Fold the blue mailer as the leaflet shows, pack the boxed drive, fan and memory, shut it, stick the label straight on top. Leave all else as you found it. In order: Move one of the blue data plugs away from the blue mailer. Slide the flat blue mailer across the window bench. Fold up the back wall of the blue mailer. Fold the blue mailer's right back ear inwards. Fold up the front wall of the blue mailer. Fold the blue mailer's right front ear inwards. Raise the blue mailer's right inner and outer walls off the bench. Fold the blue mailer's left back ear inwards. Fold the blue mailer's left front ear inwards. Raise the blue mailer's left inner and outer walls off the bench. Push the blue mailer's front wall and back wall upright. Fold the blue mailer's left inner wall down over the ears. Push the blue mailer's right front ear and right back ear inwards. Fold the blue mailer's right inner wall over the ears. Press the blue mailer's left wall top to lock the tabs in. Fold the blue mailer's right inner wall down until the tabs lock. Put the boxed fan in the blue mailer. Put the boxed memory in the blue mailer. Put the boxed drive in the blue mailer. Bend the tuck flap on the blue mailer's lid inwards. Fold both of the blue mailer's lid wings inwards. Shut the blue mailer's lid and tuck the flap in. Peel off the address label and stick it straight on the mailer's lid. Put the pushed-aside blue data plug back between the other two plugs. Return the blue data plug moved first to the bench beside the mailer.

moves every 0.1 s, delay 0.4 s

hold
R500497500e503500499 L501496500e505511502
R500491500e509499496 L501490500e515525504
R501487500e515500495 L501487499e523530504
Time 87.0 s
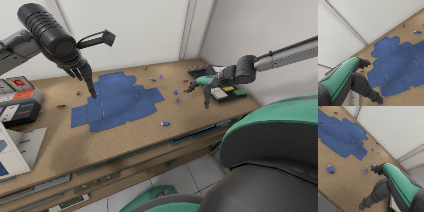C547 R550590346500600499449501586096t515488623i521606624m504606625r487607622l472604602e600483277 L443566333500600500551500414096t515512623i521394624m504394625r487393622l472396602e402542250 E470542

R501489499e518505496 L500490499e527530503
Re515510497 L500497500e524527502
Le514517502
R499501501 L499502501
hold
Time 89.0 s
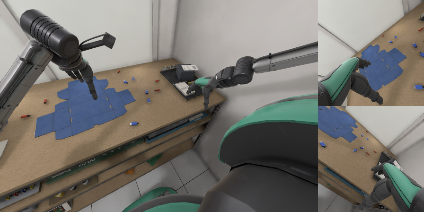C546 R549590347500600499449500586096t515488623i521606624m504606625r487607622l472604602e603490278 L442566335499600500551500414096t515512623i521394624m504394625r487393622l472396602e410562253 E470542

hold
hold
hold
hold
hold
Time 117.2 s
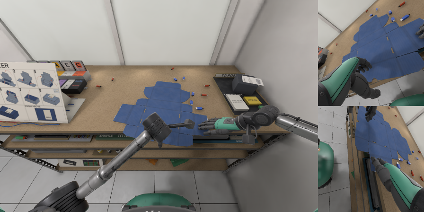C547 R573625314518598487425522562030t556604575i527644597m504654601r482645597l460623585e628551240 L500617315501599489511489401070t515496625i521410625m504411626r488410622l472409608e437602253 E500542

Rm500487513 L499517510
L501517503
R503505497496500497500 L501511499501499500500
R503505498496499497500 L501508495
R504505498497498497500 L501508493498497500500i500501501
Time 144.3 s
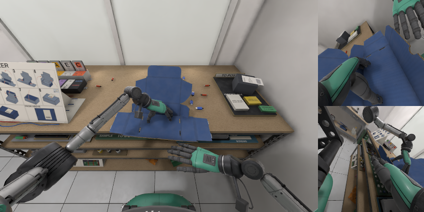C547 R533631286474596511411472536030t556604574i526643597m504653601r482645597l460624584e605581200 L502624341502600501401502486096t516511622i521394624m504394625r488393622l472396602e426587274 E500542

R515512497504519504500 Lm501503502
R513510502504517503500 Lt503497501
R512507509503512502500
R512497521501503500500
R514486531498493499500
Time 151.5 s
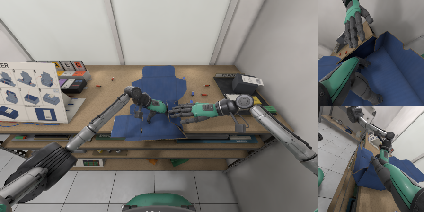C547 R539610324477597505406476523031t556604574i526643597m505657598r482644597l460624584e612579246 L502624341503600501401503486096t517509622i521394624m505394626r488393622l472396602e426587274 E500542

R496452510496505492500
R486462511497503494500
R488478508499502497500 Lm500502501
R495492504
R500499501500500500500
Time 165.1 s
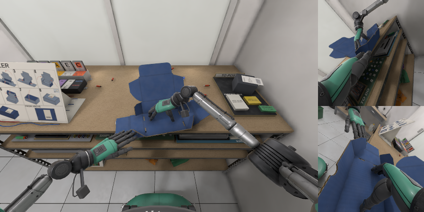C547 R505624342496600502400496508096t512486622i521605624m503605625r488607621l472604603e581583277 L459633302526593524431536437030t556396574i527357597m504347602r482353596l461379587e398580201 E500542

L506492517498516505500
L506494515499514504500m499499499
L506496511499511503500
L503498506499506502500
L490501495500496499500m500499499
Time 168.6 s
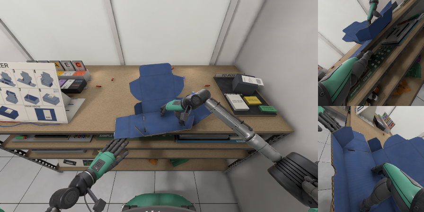C547 R517624342499600501415499553096t515488623i521604625m504607625r488607621l472604603e592585267 L453644296515593533462536415030t556396574i527357597m505347602r482353596l460377585e422583180 E500542

L490472504499511500500m499499499
Rt500501500 L487470513498515501500
L485469519498518502500m499497497
L488468522498520502500
Rt501502501 L493468523497520502500m500497496
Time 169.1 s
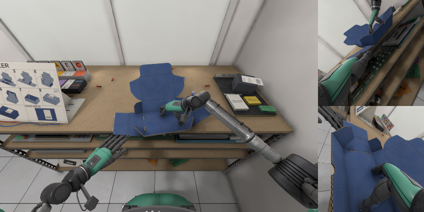C547 R517624343498600503416497553096t515487623i521604625m504606625r488607621l472604603e592586267 L451636296517594531456535418029t556396574i527357597m505349604r482353596l460377585e418582181 E500542

Rm500501502 L500469524497519502500
L507471526498519502500m501496496
Rt500502500m501500502 L512476530498518502500m501495495
L514480534498516502500e491500560
L520485535499514501500i497500501m501496495
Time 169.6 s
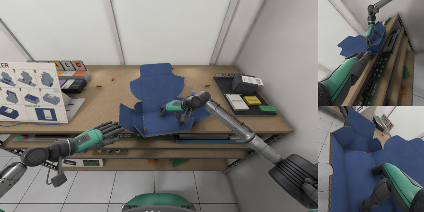C547 R517624343498600503416497554096t515487623i521604625m504606625r488607621l472604603e593586267 L445619305522596520429530436029t556396574i528357597m504349604r482353596l460377585e394575200 E500542

Rm502498501 L529489534500512501500
L537495528500509500500i500501500
Rt498502500m503498501 L541501520500505500500i501499499
Rt498503500m503497501 L540507512500503500500m500499498
Rt498504500 L535511509500501501500i500498498m500499498
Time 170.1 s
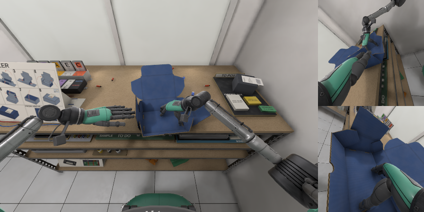C547 R517624343498600503416497554096t517489623i521604625m503608625r488607621l472604603e593586267 L454609321522597510412524460031t556396574i526356596m504345600r482353596l460377585e386574230 E500542

Rt497504501 L528515507499500506500i500499498m500500499
Rt497504501 L521518505497500511500
Rm503495502 L511514504495500515500i500501501m500500499
L503508502494500517500m500498497
Rm503494502 L498502501494500519500m500500498
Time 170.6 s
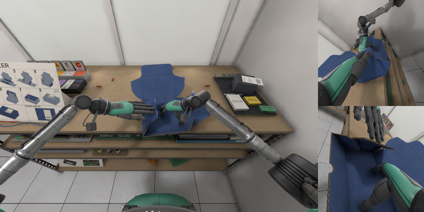C547 R517624343498600502416497554096t517489622i521604625m503609625r488607621l472604603e592586267 L473611329521598507408522467031t556396574i527356596m505345601r482353596l460377585e396583249 E500542

Rt496504501 L496499500494500519500m499499497
Rm504493502 L495491497496497510500m499502500
L494477494500492498500m499501499
L486470491501489490500m499500497
Rm502493501 L477474488499489489500m499501500
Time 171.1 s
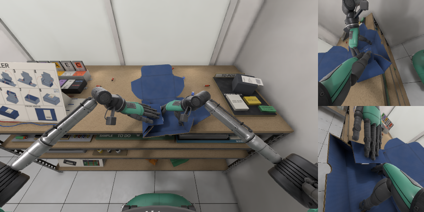C546 R517624343498600502416497554096t516490623i521604625m503609625r488607621l472604603e592586267 L476615330494600499406494466032t556396574i527356596m505343598r482353596l460377585e403583261 E500542

Rt497503500m501493501 L463482489494489489500m499502502
L451489490490489489500m500502503
Rm500494502 L444497492488489489500m500502503e474481463
L442503493489489490500m500501503e480483465
Rm499494502 L443508496489489491500
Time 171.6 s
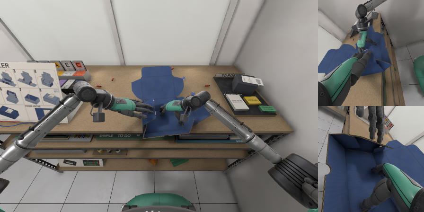C547 R517624343498600502416497554096t514489623i521604625m506607625r488607621l472604603e592586267 L468604324502600496412500452031t556396574i527356597m504344596r482353596l460377585e396579256 E500542

Rt499503501 L445510499490490491500m500501502
Rm499494502 L459508501493493493500
L477505501496496497500
Rm499495502 L491502501
Rt500503500
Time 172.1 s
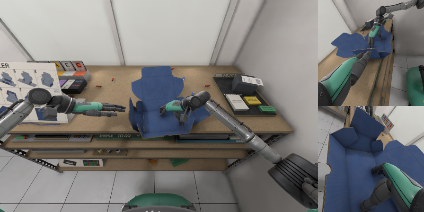C546 R517624343498600502416497554096t514490623i521604625m505606625r488607621l472604603e592586267 L440604319524595480424505435030t556396574i527357597m504346601r482353596l460377585e384570238 E500542

Rm498495502 L500500502499500500500
Rm498495502
Rt501504501m498495502
L500501501
hold
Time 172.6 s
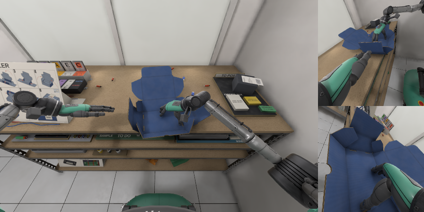C547 R516624343498600502415497553096t514489623i521604625m505606625r488607621l472604603e592586267 L431605319529593477428506431030t556396574i527357597m504347601r482353596l460377585e383569233 E500542

R502508499m498496502 L501502504499499499500
R502500499 L504503511497495497500
R500491500498502497500t502503501 L507505518494491495500
R498480501498506498500t501498501m499495501 L509507523492489492500
R494472500498510498500t500496500m500501499 L510508525492488491500
R491471498498515498500t500496499m501504498 L510507524493487491500
R488476498498518498500 L510507523494487490500
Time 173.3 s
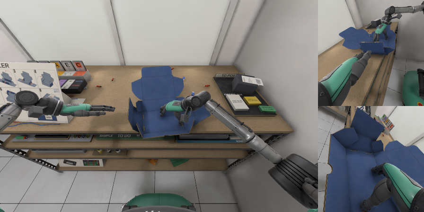C547 R517624342498600502415498553096t515492623i521604625m504607626r488607621l472604603e593585267 L432606320532591476430505429030t556396574i527357597m504347601r482353596l460377585e384570235 E500542

R487482498499519499500t500499500 L511508524494487490500
R486488496498519499500 L511508525494487490500
R485493487497519501500 L511508525495487489500
R483495476496519503500 L511508524496488489500
R482495466496518505500 L511507521496489490500
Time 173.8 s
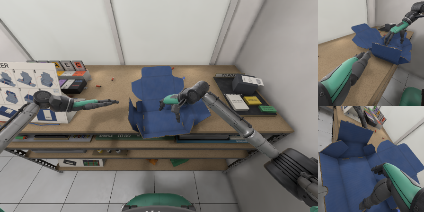C547 R513611341502600499429502570096t516488623i521604625m503605626r488607621l472604603e590584270 L438609333552581473448504415030t556396574i527357597m504347601r482353596l460377585e390577243 E500542

R482495463496517505500 L509505517497491492500
R483496470496513505500 L506504511499493495500
R484499478497511503500 L503502507500496498500
R480503482498512501500 L501501503500498499500
R476510484498514500500
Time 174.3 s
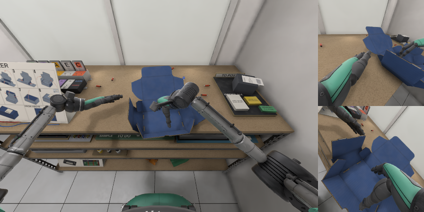C547 R505607332496600493457504590096t515488623i521604625m504606625r488607621l472604603e583589269 L444613346572566479469504405030t556396574i527357597m504347601r482353596l460377585e398584249 E500542

R478525488498513498500e480508497
R485534493499509497500
R493532497499504497500
R498524499499501498500
R500518500499500499500
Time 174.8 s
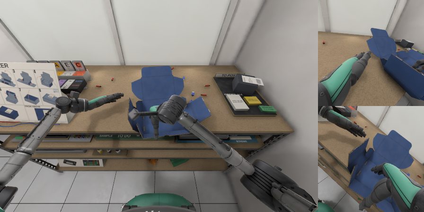C547 R494608319489599491480507598096t515488623i521604625m504606625r488607621l472604603e574595265 L446614349577561483476504403030t556396574i527357597m504347601r482353596l460377585e400586250 E500542

R500512500499500499500
R500508500
R501508500m501501501
R501507500
Rm501502501
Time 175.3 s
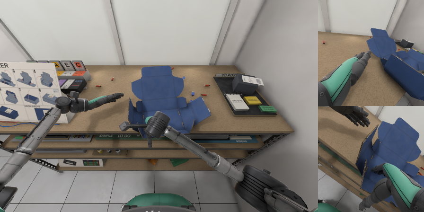C547 R490621318492599490489509599096t515488623i521604625m503605625r488607621l472604603e571597263 L446614349577562483476504403030t556396574i527357597m504347601r482353596l460377585e400586250 E500542

Lt501500500
Lt514512507i499506507m501504504r500505506
Rm501503502 Lt522538524i499518517m501516514r502536523l501512510
Lt508567540i498526521m502532520r505584514l508549519
Rm501504502 Lt470586542i498525517m502534517r507595471l516577495
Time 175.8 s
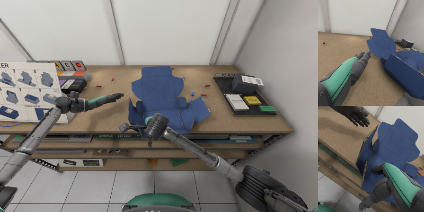C547 R490622318492599492489507599096t515488623i521604625m504605625r488607621l472604603e571597263 L446614349577562483476504403030t556396574i527357597m504347601r482353596l460377585e400586251 E500542

Rm501504501 Lt441579525i499518510m501529509r506562450l515565465
Lt450548508i499512506r503519459l518528459
Rm501505500 Lt473523497
Lt490508497r500500494l501500493
Rt500503501i500496501m501499500r500496500l500497502 Ll501500497
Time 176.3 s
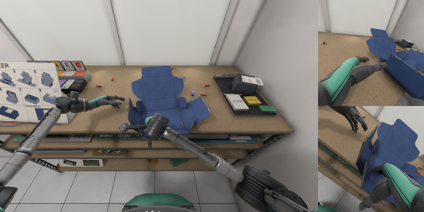C547 R490622318492599492490507599096t515488623i521604625m504605626r488607621l472604603e571597263 L446614350577562483476504403068t567462616i525382619m506378622r487441608l461433602e400586251 E500542

R501507501495499500500t500509501i500490500m500492499r500491500l500492504
R501507502494499500500t500511501i500490500m500489500r500488500l500490505
R500505502492499500500t500512500i500492499m500487501r500488500l500490504
R501504502491499501500t499511500i500491500m500485502r500487500l500489502
R501504503489499501500t499512500i500488500m500485501r500488500l500493501
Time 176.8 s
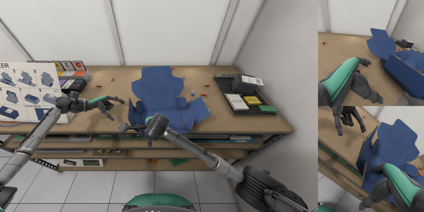C547 R490622318492599492490507599096t515489623i521602625m504605626r488606621l472603603e571597263 L446614350577562483476504403096t516512623i524394624m506393625r490460566l479461560e400586251 E500542

R501504503488498500500t500498500i500496500m500486501r500495500l500495500
R500504504487498500500t500495500i500496500m500486501r500495500e493495511
R500504506487499501500t500503500i500499500m500500501r500498500l501500500e497491515
R500503506487499501500t501522499i500491499m500499501l500501500e500488518
R501503506487498501500t502537495i500484498m500498501e500486519
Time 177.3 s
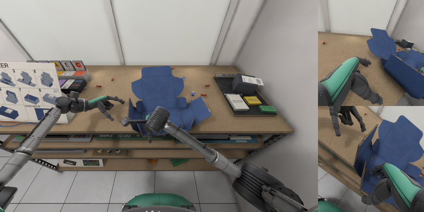C547 R490621320492598484488515598069t515506624i521585626m504596624r488586621l472585609e569596265 L446614349577562483476504403096t515512623i524394624m506393625r490460566l479461559e400586250 E500542

R501504507487499500500t502539492i500482497m500496501e500485519
R500505508488499500500t501522495i500491498m500498501e499486517
R500505507489499500500t500511497i500491498m500491500r500496500l500495500e498488514
R500505507491499501500t499504499i500497500m500494501r500492501l500489500e498490511
R501505506492500501500t499499501i500500502m500497502r500490501l500488500e498492509
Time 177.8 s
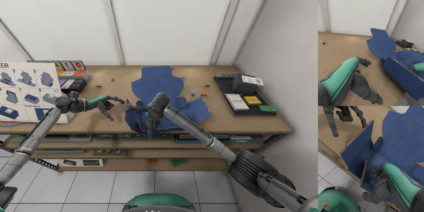C547 R490621323492594466486533593044t517520624i521574625m504584623r488582621l472584609e567591274 L446614349577562483476504403096t515512623i524394624m506393625r490460566l479461559e400586251 E500542

R501504504494500500500t498495502i500505502m500502502e499494507
R501503502496500500500t498494502i500505502
Rt499495501i500504501m500506502
Rt499497501
Rt499498500i500502500m500507502
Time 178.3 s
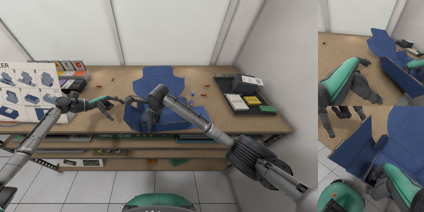C547 R490621326493587452485547587019t517533622i521561623m504572623r488571621l472574609e566585281 L446614349577562483476504403096t515512623i524394624m506393625r490460566l479461559e400586251 E500542

Rt500498500
hold
Ri500501500
R501503500 L506504508499503499500
R501505500t499500500 L517510521497507498500
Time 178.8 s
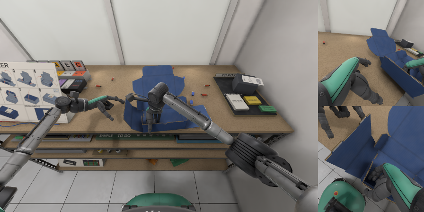C547 R490621326493586450485549586031t515523624i521567625m504571623r488568622l472571609e566584282 L446613349577562483476504403096t515512623i524394624m506393625r490460566l479461559e400586250 E500542

R501506500 L528514530495510498500
R501506500 L533515531495511499500
L535511523497508499500
L534506512
Rt500501500 L529504503
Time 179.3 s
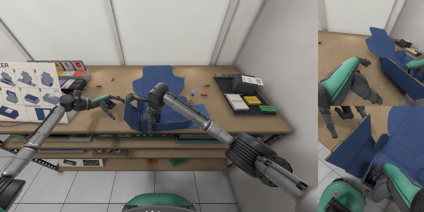C547 R490621326493586450485549586033t516521624i521569625m504571623r488568622l472571609e566584282 L449615353577560478471503404096t515512623i524394624m506393625r490460566l479461559e404586257 E500542

R501506499 L523502498
L516501494499500499500
Rm500509503 L511500491499500498500
L507500489499500497500
L505498489499500496500
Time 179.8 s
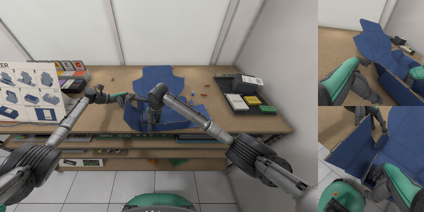C547 R490621326493587450485548586034t515520624i521569625m504570623r488568622l472571609e566584282 L466620362575557467460499408096t515512623i524394624m506393625r490460566l479461559e418583274 E500542

L503495489498500496500i501500500
L503493489498500497500
L503492489497500497500
L502492488494499497500e490500490
L502493490494499498500
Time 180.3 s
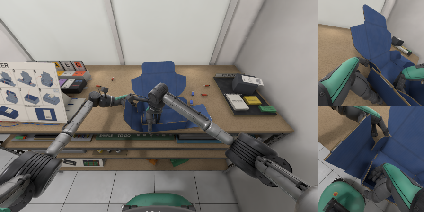C547 R490621327493587451485548586035t516519624i521568625m504569623r488568622l472571609e566584282 L472619357577554466461499408096t515512623i523394624m506393625r490460566l479461559e418587269 E500542

L501496495t501500500i501502500
L501499498499500500500i501503501
hold
Lt501500500i501504501
Lt501500500i501506502
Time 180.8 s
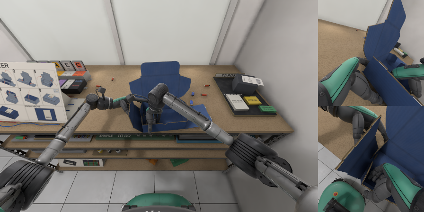C547 R490621327493587451485548586035t516519624i521568625m504569623r488568622l472571609e566584282 L474616351580547464462494408096t514512623i523392623m506393625r490460566l479461559e414589263 E500542

Li501507502
Lt501500500i501509503
R501505500499500500500t499498501i500505501m500513503r500505501l500504500 Lt501499500i500509502
R501504501503500501500t499483500i500521501m500519503r499518502l499519498 Lt502497500i500509502
R500501503508501502500t500469497i500535498m500536501r500531500l499529495 Li500509502
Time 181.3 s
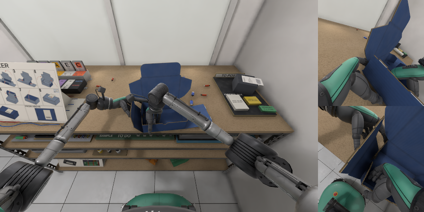C547 R490621327493587451485548586035t516519624i521568625m504569623r488568622l472571609e566584282 L474615350580547464462493408096t515512623i524393623m506393625r490460566l479461559e413589263 E500542

R500499506514503503500t500469494i500540495m500539499r499544496l500529491
R500500507517503503500t501477493i500537492m500535496r500541493l501519490 Li500509502
R501500507517503503500t500489496i500525491m500528495r500533492l501511493 Li499510502
R501498506517503504500t501497499i500506498m499521494r500520492 Lt500499500i499509502
R500493505519503504500t500503501i500496501m500501500r500497502l500498502 Lt499499501
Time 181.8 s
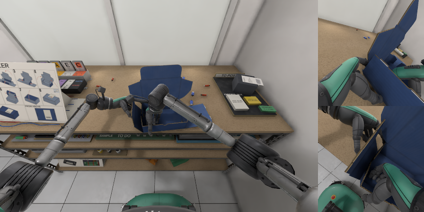C547 R489620327491590457485542590063t515502625i521579626m504581624r488577623l471590608e568584281 L474615351580547464462493408096t516509623i524398625m506393625r490460566l479461559e413589263 E500542

R500493504520503503500t500506502i500493503m500492503r500488506l500495504 L500501499
R501493504520502502500m500490504
R501493505520502502500t500505502r500494503 Lt500499500
R501493504520503502500 Lt500502500
R501492502521503502500m500499500e509504491 Lt500504500
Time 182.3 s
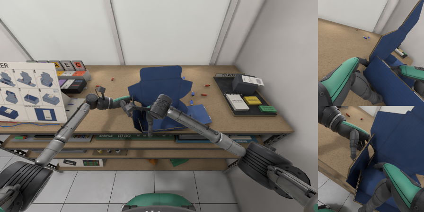C547 R489618331484598489489509599096t515478618i521615619m504621619r488621615l472610598e575587275 L474615351580547464462493408096t516509623i523403626m506393625r490460566l479461559e413589263 E500542

R501492501521503501500t500503501i500498501m500498500r500498501l500499501e508504491
R501492500521503501500t500498500i500502500m500503499r500505497l500505496e505505490
R502492498520504501500m500503499l500505497e504505488 Li499505501
R502492498520504501500t501497499l500504497
R501491497520504501500l500503498
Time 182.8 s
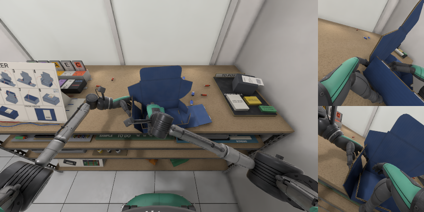C547 R489613334480595524494474596096t515483619i521611620m504611623r488609621l472606601e580589270 L474615351581547464462493408096t515511623i524403626m506393625r490460566l479461559e413589263 E500542

R501492496520503500500
R501492495521503500500t500502501 Li499505501
R500492495521502499500e499503496
R498493493520501497500t500503502e499501500 L501500499500499500500
R497494493520500495500t501504502 L501500498499498500500i499504501
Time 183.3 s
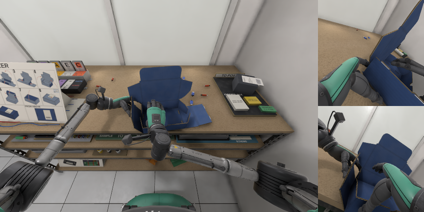C547 R490608334481579558501441581096t515478618i521613620m504613622r488614618l472610598e582593265 L474615351580547464462493408096t515512623i523404627m506393625r490460566l479461559e413589263 E500542

R496495493519500493500t501505502 L501500498499497500500i499503501
R496496493518501492500t501506502 L502500497499495501500
R495497494517501491500t501506502 L504501497499493501500i500503500
R493498495514501488500t501506502 L505501496499493501500i500503500
R491499498510501484500t501506502 L505500496498493500500i500502500
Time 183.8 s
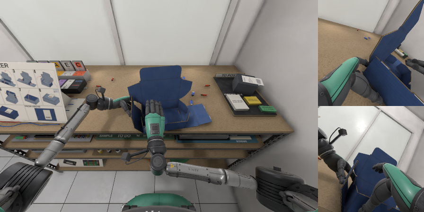C547 R490604331485554582500417555096t515477618i521613620m504613622r488614618l472611598e581594262 L474615350581547465464493407096t515512623i523403627m506393625r490460566l479461559e413589262 E500542

R490500500505501483500 L504500497498494500500i500504501
R491501502502501483500t502505502 L503500497499495500500
R493501504498503486500 L503500498499496500500
R496501507493509491500e485503503
R498501508491510495500 L502500499500499501500i500507501
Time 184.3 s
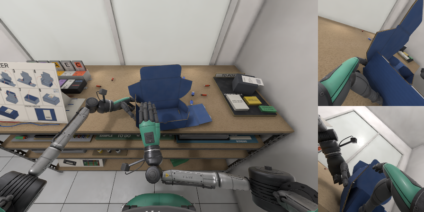C547 R487602328494533594482407532096t514480619i521613620m504613622r488614618l472611598e578595263 L476615350584547474475491404096t515512623i523400626m506393625r490460566l479461559e411591256 E500542

R499500507494507498500 L501500499
R500499504498503499500t502504502 Li500507502
Li500507502
Li500508502
hold
